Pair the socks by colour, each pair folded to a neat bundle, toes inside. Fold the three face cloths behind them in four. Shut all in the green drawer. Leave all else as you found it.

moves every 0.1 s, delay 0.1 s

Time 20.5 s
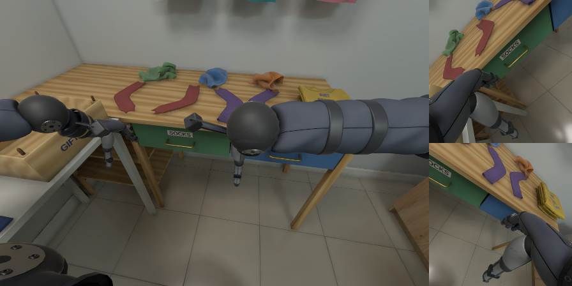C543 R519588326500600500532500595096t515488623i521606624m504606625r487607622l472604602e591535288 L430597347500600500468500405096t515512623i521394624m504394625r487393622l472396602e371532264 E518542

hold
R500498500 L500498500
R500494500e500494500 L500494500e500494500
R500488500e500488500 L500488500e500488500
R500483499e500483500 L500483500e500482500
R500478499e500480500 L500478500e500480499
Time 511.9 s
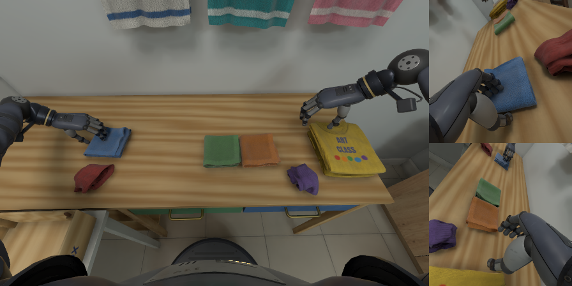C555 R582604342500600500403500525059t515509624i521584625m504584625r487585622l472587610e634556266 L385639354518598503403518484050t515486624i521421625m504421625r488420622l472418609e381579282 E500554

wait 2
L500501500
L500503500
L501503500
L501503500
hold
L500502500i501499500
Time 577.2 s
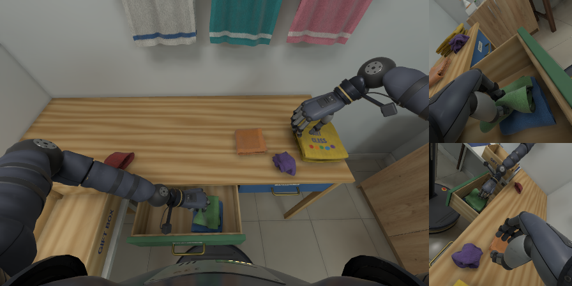C555 R577614341500600500401500486028t515525624i521568625m504569625r488568622l472571609e629558276 L487688300514599502402514486007t513471626i522449626m504449626r488453621l472451609e401587298 E500554

L495508499
L495506500
L497504500
L498503500
hold
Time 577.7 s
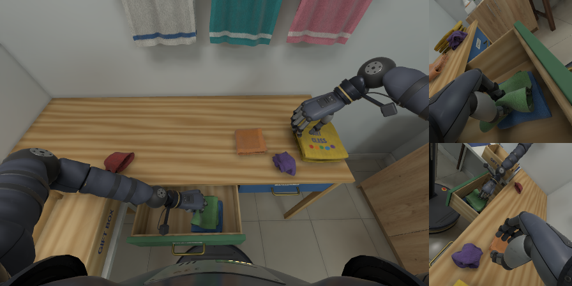C555 R577614341500600500401500486028t515525624i521568625m504569625r488568622l472571609e629558276 L485691300514599502402514486007t513471626i522449626m504449626r488453621l472451609e400590295 E500554

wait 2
L500501500
L500503500
L499505499
L499505499
L499505499
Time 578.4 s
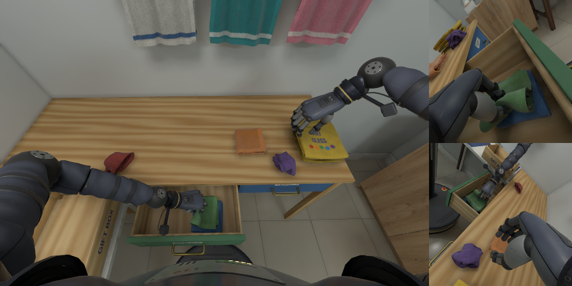C555 R577614341500600500401500486028t515525624i521568625m504569625r488568622l472571609e629558276 L485693300514599502402514486007t513471626i522449626m504449626r488453621l472451609e400591294 E500554

L499505500501499499500
L498506500
L498506499
L498506500
L499506500
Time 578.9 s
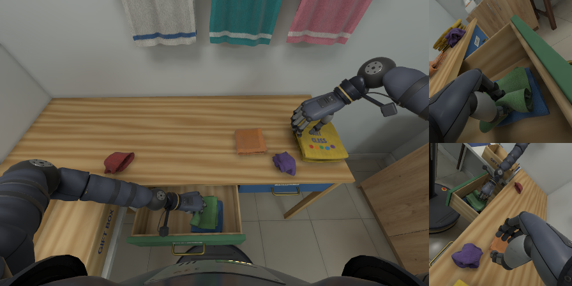C555 R577614341500600500401500486028t515525624i521568625m504569625r488568622l472571609e629558276 L485696300515599502402515485007t513471626i522449626m504449626r488453621l472451609e399595291 E500554

L499505500500500499500
L499503500
hold
L500500500
hold
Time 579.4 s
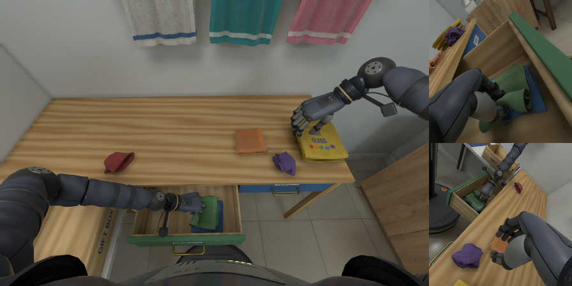C555 R577614341500600500401500486028t515525624i521568625m504569625r488568622l472571609e629558276 L484697300516599503402516486007t513471625i522449626m504449626r488453621l472451609e398597288 E500554

Lt505462485
Lt505469489i498513494m501506496r500498500l499496501
L499499500t503489497i499493501m500491500r499486501l498486502
L498499500t502507499i499482501m500480500r499477501l500475500
L497499499t502513499i499480500m500476500r500474501l501477499
L497499499t501516499i499483498m500482498r501484499
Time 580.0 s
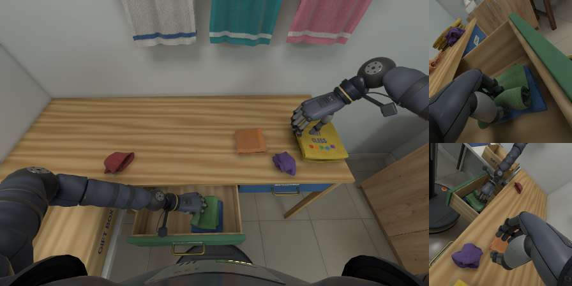C555 R577614341500600500401500486028t515525624i521568625m504569625r488568622l472571609e629558276 L483697300516599503402516485030t515476625i521433627m504430626r487430623l471428610e397597288 E500554

L496499499t500509499m500493498l501493499
L496499500t500502500i500496499m500500499r500499499
L496499499
L497498499
L497498499t500499500
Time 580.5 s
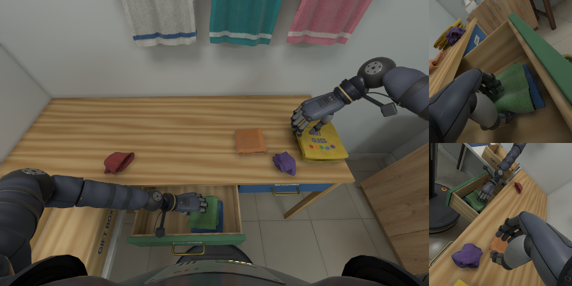C555 R577614341500600500401500486028t515525624i521568625m504569625r488568622l472571609e629558276 L481696299516599503402516485046t515484624i521423625m504423625r488423622l472421609e395596287 E500554

L496499500
L496499500500501501500
hold
L499499500500500500500
hold
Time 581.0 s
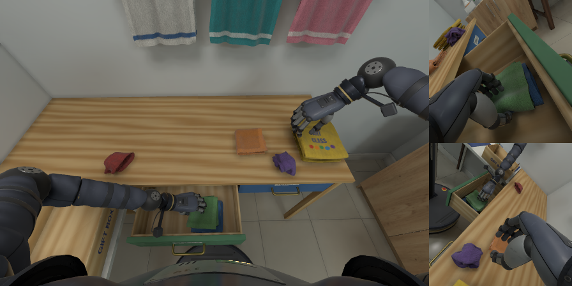C555 R577614341500600500401500486028t515525624i521568625m504569625r488568622l472571609e629558276 L480696299515599502402515486045t515483624i521423625m504423625r488423622l472421609e394595287 E500554

hold
hold
L500489500t500502500i500498500m500498500r500497500l500498500
L501477501499500501500
L503465502
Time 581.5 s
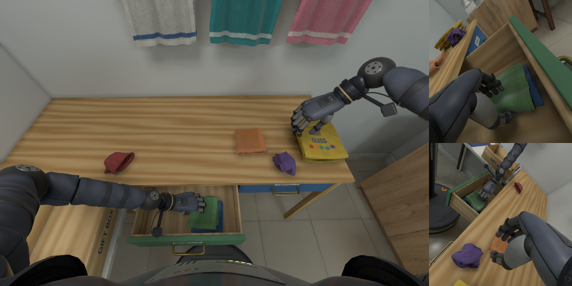C555 R577614341500600500401500486028t515525624i521568625m504569625r488568622l472571609e629558276 L480691300515599502402515486048t515484624i521422625m504422625r488421622l472419609e394590290 E500554

L505458502500500501500e505455531
L506454501e508451530
L508454502e510452526
L510455503499500501500e511455521
L511455505e512457517
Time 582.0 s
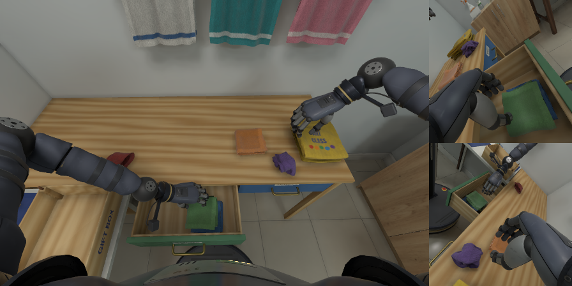C555 R577614341500600500401500486028t515525624i521568625m504569625r488568622l472571609e629558276 L483668301514599502402514486049t515485624i521422625m504421625r488421622l472419609e398566304 E500554

L514458511e514459515
L518464518500500499500e518465514
L522474527500499499500e521475513
L525482533500499499500e522484512
L526486537500499499500
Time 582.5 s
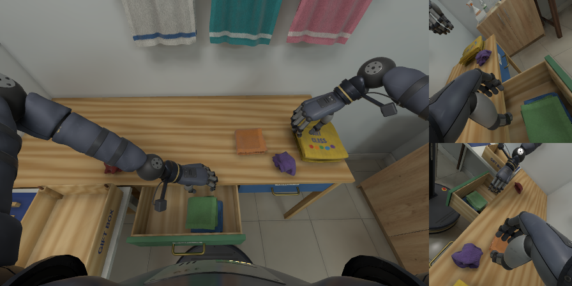C555 R577614341500600500401500486028t515525624i521568625m504569625r488568622l472571609e629558276 L494651312514599502402515485049t515485624i521422625m504421625r488421622l472419609e407550311 E500554

L525487538500499498500
L526487538
L526489537501498499500
L526493538502498501500
L525498539502498503500
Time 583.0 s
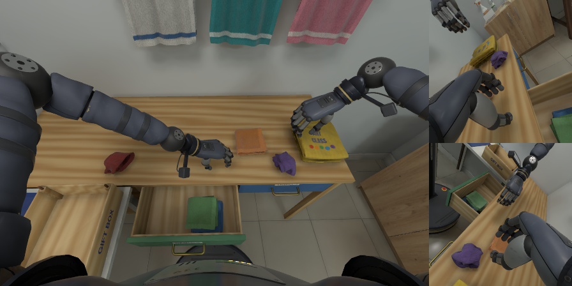C555 R577614341500600500401500486028t515525624i521568625m504569625r488568622l472571609e629558276 L508645332515599503403516482049t515485624i521422625m504421625r488421622l472419609e420547316 E500554

L525502540503498504500
L524504540504498505500
L524505540504499505500
L523505539504499506500
L522505536504498505500
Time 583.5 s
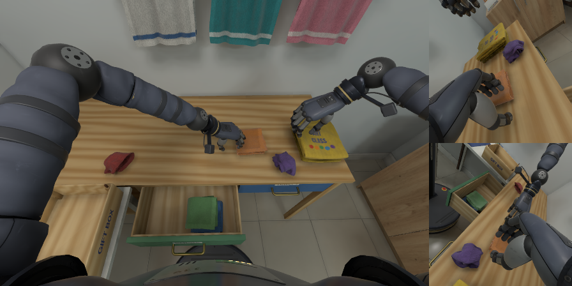C555 R577614341500600500401500486028t515525624i521568625m504569625r488568622l472571609e629558276 L520647353506599509402508481049t515485624i521422625m504421625r488421622l472419609e443547320 E500554

L520505532504498505500
L516504525503499504500e526512499
L511502518e515512499
L504501509502499501500e505507500
L500500503e501501500
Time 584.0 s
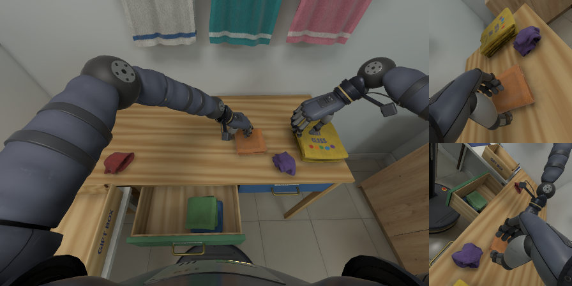C555 R577614341500600500401500486028t515525624i521568625m504569625r488568622l472571609e629558276 L527649365500599513402503479049t515485624i521422625m504421625r488421622l472419609e455552319 E500554

Le499499500
hold
hold
hold
L501502502499500498500
L502506504498500496500
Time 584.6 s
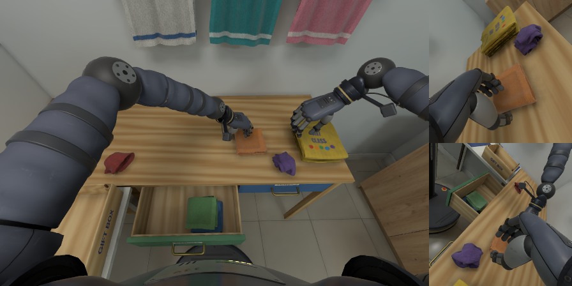C555 R577614341500600500401500486028t515525624i521568625m504569625r488568622l472571609e629558276 L527649366500599514402503479049t515485624i521422625m504421625r488421622l472419609e454553319 E500554

L503510506497500494500
L504512507497500493500
L504513508497500493500
L504513508497500493500e496538494
L505514508497500492500
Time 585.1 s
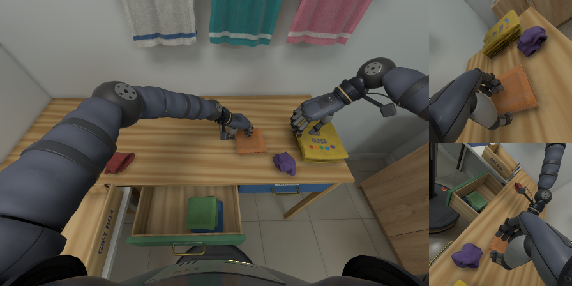C555 R577614341500600500401500486028t515525624i521568625m504569625r488568622l472571609e629558276 L530655369511599508403512478049t515485624i521422625m504421625r488421622l472419609e451569318 E500554

L503516507497500493500
L502518505498500495500e510532487
L501518502e511528488
L500516500
L500510500
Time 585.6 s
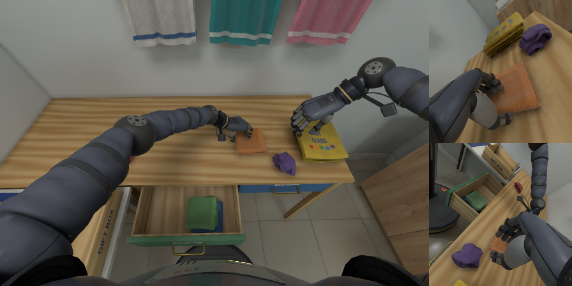C555 R577614341500600500401500486028t515525624i521568625m504569625r488568622l472571609e629558276 L531664371519598504405520478049t515485624i521422625m504421625r488421622l472419609e456585312 E500554

L500505500
L500502500
hold
hold
hold
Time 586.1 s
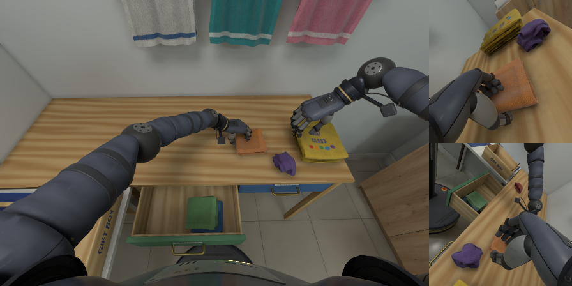C555 R577614341500600500401500486028t515525624i521568625m504569625r488568622l472571609e629558276 L532666371519598504405520478049t515485624i521422625m504421625r488421622l472419609e457586311 E500554

L501500501
hold
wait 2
L499501500
L500502500
L501504500
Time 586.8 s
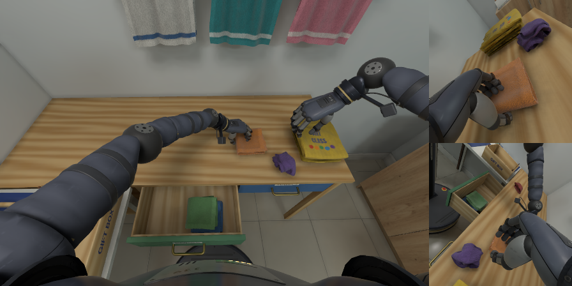C555 R577614341500600500401500486028t515525624i521568625m504569625r488568622l472571609e629558276 L532666372519598504405520478049t515485624i521421625m504421625r488421622l472419609e459587311 E500554

L501504500
L501505500
L501505500m500499501
hold
Li500499500
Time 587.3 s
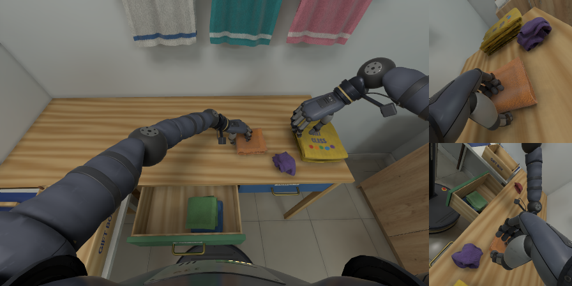C555 R577614341500600500401500486028t515525624i521568625m504569625r488568622l472571609e629558277 L532667372519598504405520478049t515486624i521422625m504421625r488421622l472419609e462588310 E500554

L500505499500500499500
hold
hold
L500505499500500500500i499499501
Lt499499501
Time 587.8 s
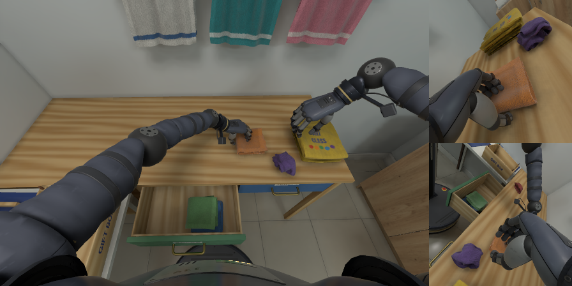C555 R577614341500600500401500486028t515525624i521568625m504569625r488568622l472571609e629558277 L532667372520598504405520477050t515486624i521421625m504421625r488420622l472419609e461588310 E500554

hold
hold
hold
L501505500t500495500i501506500m500505500r500505500l500505500
L502504500
L503504500i500508499m500505499r500505500l500505500
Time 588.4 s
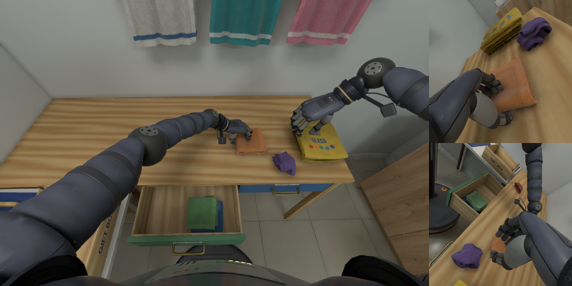C555 R577614341500600500401500486028t515525624i521568625m504569625r488568622l472571609e629558277 L532667372519598504405520477047t515485625i521423626m504423626r488423622l472422609e462588310 E500554

L503503500t500495499i500508499m500506499r500505500l500505500
L502503499t500495499i500507499m500505500r500505500l500505500
L502503500t500495500i500506500r500505500l500505500
L503502500t500496500i500506500m500504501r500505500l500505500
L503502500t500496500i500506500m500504500r500505500l500505500
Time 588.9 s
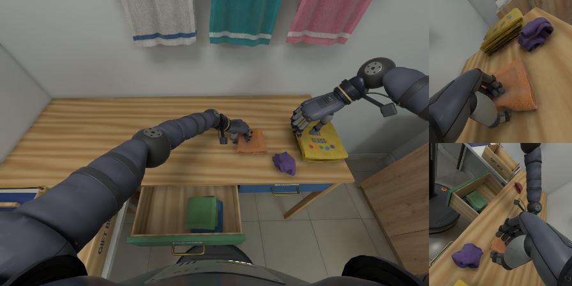C555 R577614341500600500401500486028t515525624i521568625m504569625r488568622l472571609e629558276 L534667372520598504405521477032t515478624i521431626m504431625r488430622l472430609e465588308 E500554

L503503500t500495500i500507500m500504501r500505500l500505500
L503503500t500495500i500507499m500505500r500505500l501505500
L503503500t500495500i500508499m500505500r500506500l501505500
L502503500t500494500i500507499m500505500r500506500l500505500
L502503499t501493499i500507499m500505500r500506500l500505500
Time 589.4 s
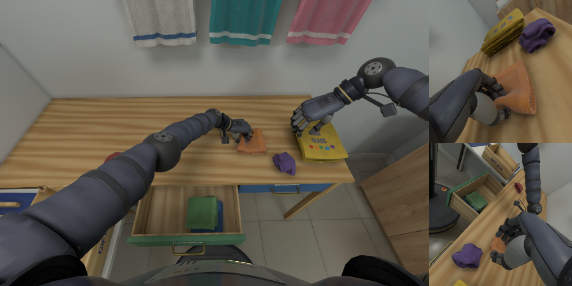C555 R577614341500600500401500486028t515525624i521568625m504569625r488568622l472571609e629558276 L536667373520598505405521477022t514475625i521438626m504438625r487438622l473438609e472589306 E500554

L501504498t501497499i500502499m500505500r500506500l500505500
Lm500505500r500506499l500505500
L500504498m500505500r500507499l500505500
Lt501492499i500502500m500501500r500503499l500501500
Lt502481496i499508498m500503498
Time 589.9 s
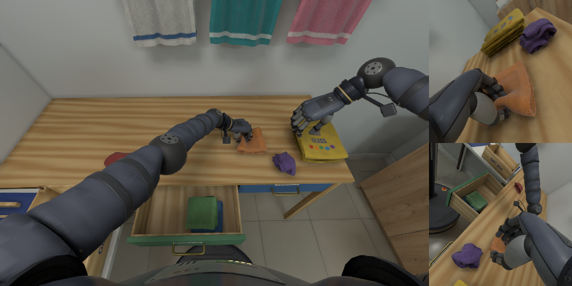C555 R577614341500600500401500486028t515525624i521568625m504569625r488568622l472571609e629558276 L537667373520598505405521477020t514476625i521440625m504442626r487446622l472446609e473589305 E500554

Lt504470490i499514495m500506496
Lt504468487i499517493m500509496r500502500
Lt504472489l500501500
Li499516494
Lr501503499l500502500
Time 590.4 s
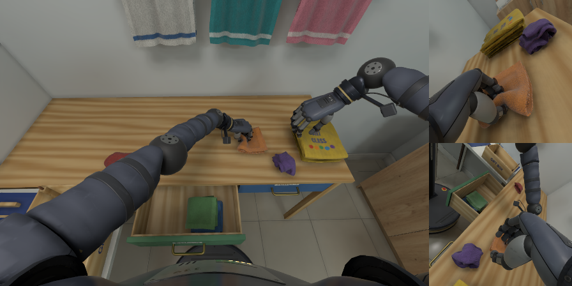C555 R577614341500600500401500486028t515525624i521568625m504569625r488568622l472571609e629558276 L537667373520598505405521477010t513466623i521442625m503443625r487446622l472446609e473589305 E500554

Lt505473489i499517494m501509497
hold
Lt505472488i498518493r500504499l500501500
Lm501510496l500501500
hold
Lt505471488
Ll500501500
Lr501505498
L500500501500500500500
L499496502e482495509
L497492500499500501500i500518493e465490517
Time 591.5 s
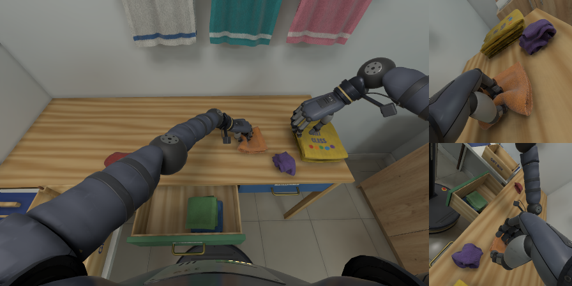C555 R577614341500600500401500486028t515525624i521568625m504569625r488568622l472571609e629558276 L537666373521598505405521478009t513467624i519442625m505444625r487448622l472448609e471589307 E500554

L494487499e463484518
L494474497500500501500i501518493m500510496r501504498e462475520
L493464496500500502500
L492459494t505470488i501518493l500501500
L491461491499500501500i499518493
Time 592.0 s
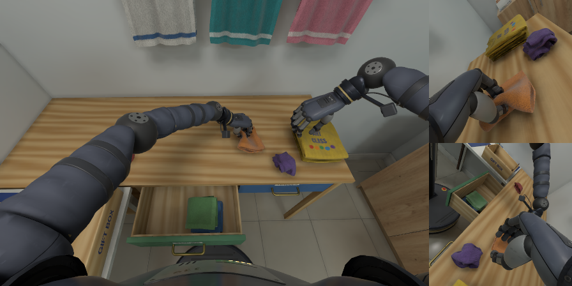C555 R577614341500600500401500486028t515525624i521568625m504569625r488568622l472571609e629558276 L534654372518598505404518478008t514467624i521443626m504445625r488449621l472448609e451574317 E500554

L491462490
L490463487499500501500t504469487i498519492m500510495l501501500
L488467481i498519492m500510496
L487472475
L486482469499500501500i494517493m501510496l500501500
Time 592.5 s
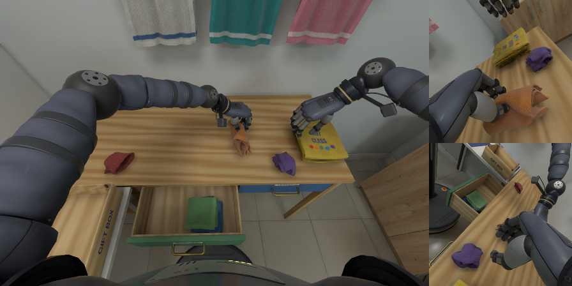C555 R577614341500600500401500486028t515525624i521568625m504569625r488568622l472571609e629558276 L528635364517599505404517477008t516467624i524444626m503445626r488450621l473450609e438552320 E500554

L485490465t503468487i496519493m501510496
L485495462i498519492
L485497462t504467486i500520491m502510495
L486498462i499520491m502511495
L485498462499500501500i497520492
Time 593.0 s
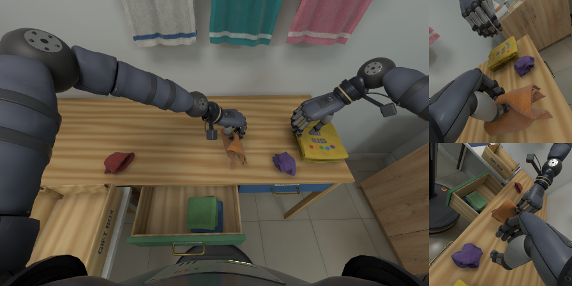C555 R577614341500600500401500486028t515525624i521568625m504569625r488568622l472571609e629558276 L520630345516599504404517477007t516467625i523444626m504446626r488451621l473451609e431536317 E500554

L485498462
L486498462
L487499462500501501500
L487500462
L489502461499500501500e502490497
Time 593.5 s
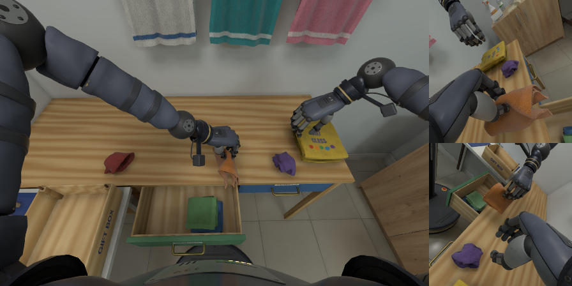C555 R577614341500600500401500486028t515525624i521568625m504569625r488568622l472571609e629558276 L513630325515599504404516477007t516468625i523445627m504446626r488451621l473451609e430525314 E500554

L491505461499500502500e500497499
L492508461e500504501
L492512463m501511495e498511504
L494521470499500501500e500525507
L496530478e496538509
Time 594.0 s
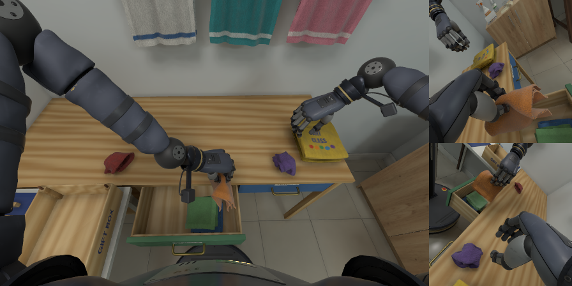C555 R577614341500600500401500486028t515525624i521568625m504569625r488568622l472571609e629558276 L508634305514599503404514477007t516468625i523445627m504446626r488451621l473451609e429530316 E500554

L498537488t503465486e490547508
L499538496e486550504
L499537499t503465485e487549500
L499532499t503465485i497520492m501512495e486545496
L500524500e489535495
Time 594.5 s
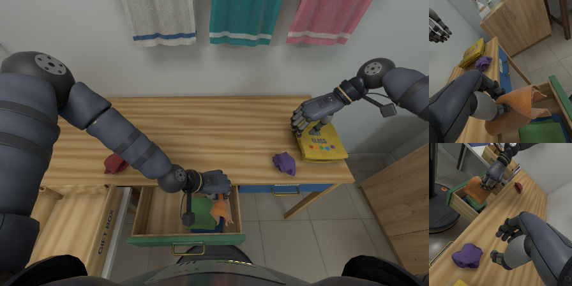C555 R577614341500600500401500486028t515525624i521568625m504569625r488568622l472571609e629558276 L507652301513599503404513477007t516468625i522445627m504446626r488451621l473451609e423555317 E500554

L500517500i499521491e492525495
L500509499m500512494e494513497
Li502521491e497503499
L500500500t502464484
hold
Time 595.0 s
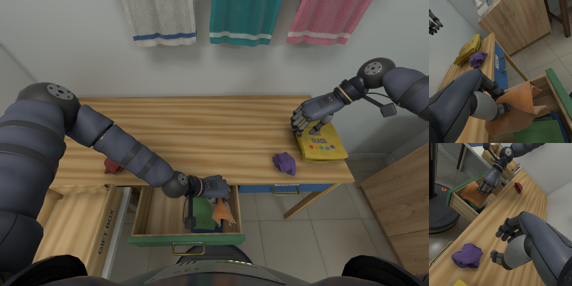C555 R577614341500600500401500486028t515525624i521568625m504569625r488568622l472571609e629558276 L507659301513599503404513477006t519468626i523446627m505447627r488451620l473451609e420562316 E500554

hold
hold
hold
hold
hold
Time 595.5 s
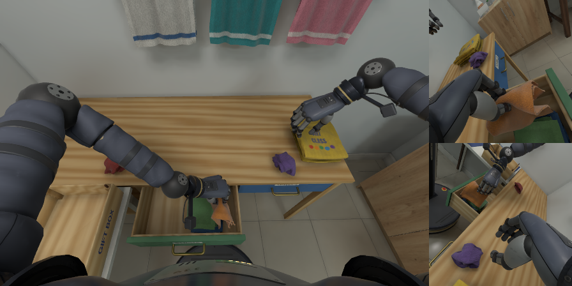C555 R577614341500600500401500486028t515525624i521568625m504569625r488568622l472571609e629558276 L507659301513599503404513477006t519468626i524446627m505448627r488452620l473451609e420562316 E500554

hold
hold
hold
hold
hold
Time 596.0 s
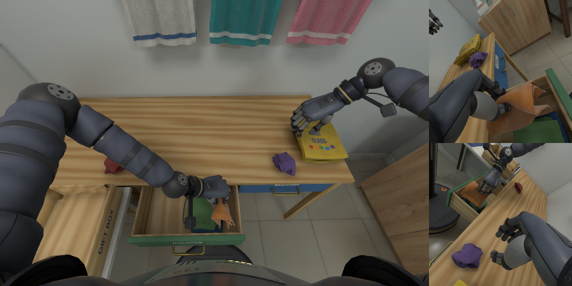C555 R577614341500600500401500486028t515525624i521568625m504569625r488568622l472571609e629558276 L507659301513599503404513477006t519468626i524446627m505448627r488452620l473451609e420562316 E500554

hold
hold
hold
hold
hold
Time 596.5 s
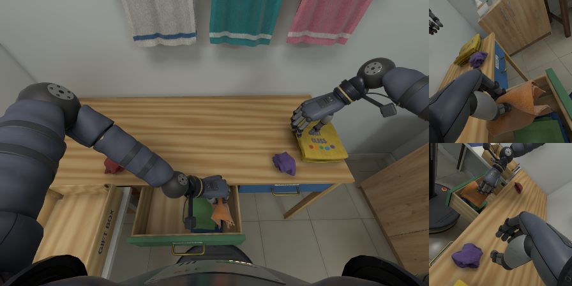C555 R577614341500600500401500486028t515525624i521568625m504569625r488568622l472571609e629558276 L507659301513599503404513477006t519468626i524446627m505448627r488452620l473451609e420562316 E500554

hold
hold
hold
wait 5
L499503500
L498506500500501500500e494511496
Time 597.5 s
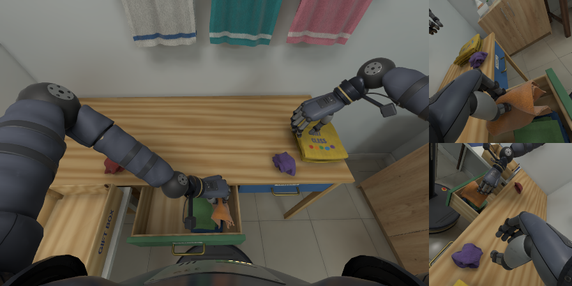C555 R577614341500600500401500486028t515525624i521568625m504569625r488568622l472571609e629558276 L507659301513599503404513477006t519468626i524446627m505448627r488452620l473451609e420562316 E500554

L496510499e489515494
L494513500e490517493
L494514500e493515494
L493513499e493511495
L490511499501500500500
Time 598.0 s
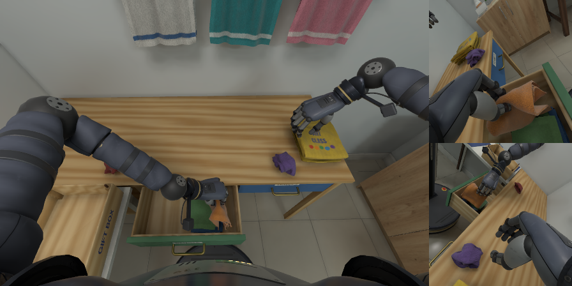C555 R577614341500600500401500486028t515525624i521568625m504569625r488568622l472571609e629558276 L505665301513599503404514477006t520468626i524446627m505448627r488452620l473451609e416570313 E500554

L488509499
L488508500
L487508500
L488508500
L488509500
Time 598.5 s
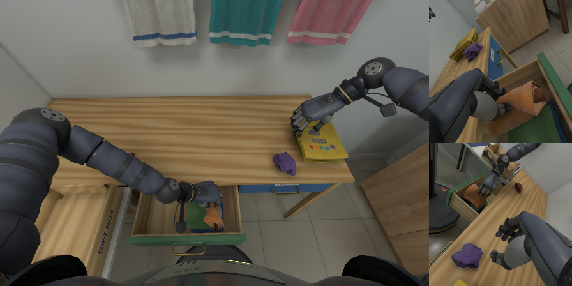C555 R577614341500600500401500486028t515525624i521568625m504569625r488568622l472571609e629558276 L498670300513599504404514477006t520468626i524446627m505448627r488452620l473451609e409574309 E500554

L489510500
L489510499
L489510499
L489510500
L489510500
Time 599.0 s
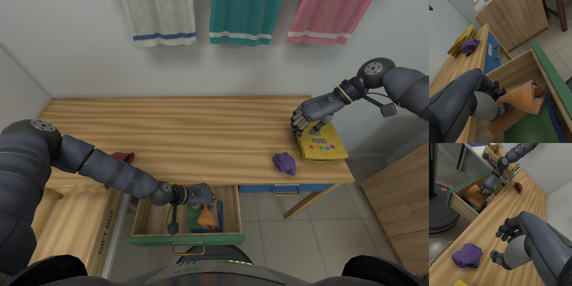C555 R577614341500600500401500486028t515525624i521568625m504569625r488568622l472571609e629558276 L492676300513599504404514477006t520468626i524446627m505448627r488452620l473451609e404578304 E500554

L488509500
L487507499
L486506500
L487507500
L488509500
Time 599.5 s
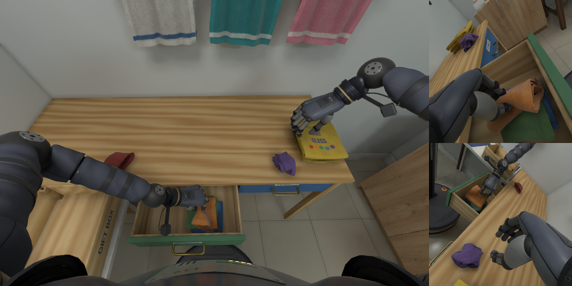C555 R577614341500600500401500486028t515525624i521568625m504569625r488568622l472571609e629558276 L486680300513599504404514477006t520468626i524446627m505448627r488452620l473451609e397581299 E500554

L491510500
L493509500
L495508500
L497506500
hold
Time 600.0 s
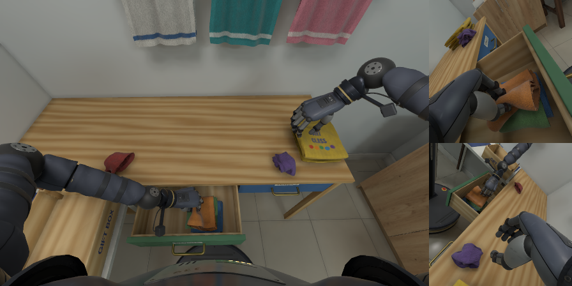C555 R577614341500600500401500486028t515525624i521568625m504569625r488568622l472571609e629558276 L482685300513599504404514477006t520468626i524446627m505448627r488452620l473451609e395585295 E500554

L499501500
hold
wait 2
L500501500
L499503500
L499504500
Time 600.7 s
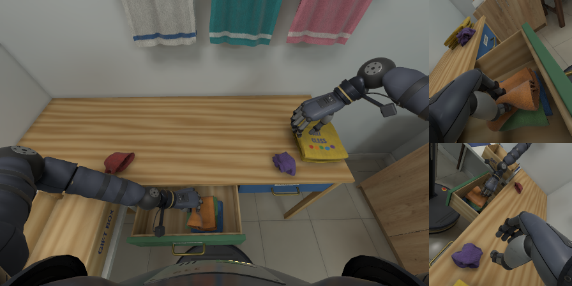C555 R577614341500600500401500486028t515525624i521568625m504569625r488568622l472571609e629558276 L481686300513599504404514477006t520468626i524446627m505448627r488452620l473451609e395585294 E500554

L499505500
L499506500
L498506500
L498506500
L498506499
